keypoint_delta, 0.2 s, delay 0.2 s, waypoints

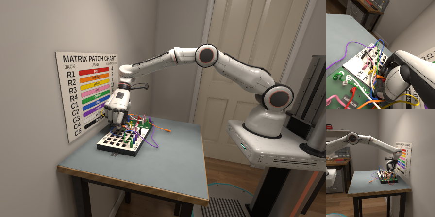R -181 373 690, -3 100 0, -9 0 -100, 11, tips 24 44 155, 25 90 157, 9 61 105, -14 57 94, -30 56 84. Base. Camera 413, 3 34 94, 100 -9 0

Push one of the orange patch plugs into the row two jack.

R501502500498499495499499506t500505500i500496500m500500500r500500499l500500499 B500500500
